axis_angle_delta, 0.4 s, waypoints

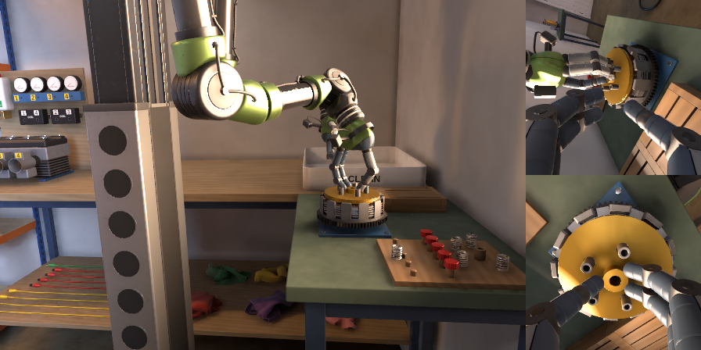R 391 29 953, -3 2 -100, -81 58 3, 20, tips 0 -19 144, 12 19 146, -12 19 146. L 362 173 1015, 9 -87 -48, -20 46 -87, 21, tips 0 20 145, 12 -18 146, -12 -18 146. Base. Camera 296 -873 1167, -13 97 -20, 99 12 -3

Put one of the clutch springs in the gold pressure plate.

right position: 0.9 -3.1 2.8; rotation: 0.09 0.63 -0.77 0.2; gripper: 2.9; thumb: 0.0 -0.5 0.1; index: 0.0 0.4 0.0; middle: 0.0 0.4 0.1
left position: 0.0 0.0 0.0; gripper: 2.1; thumb: 0.0 0.0 0.0; index: 0.0 0.0 0.0; middle: 0.0 0.1 0.0
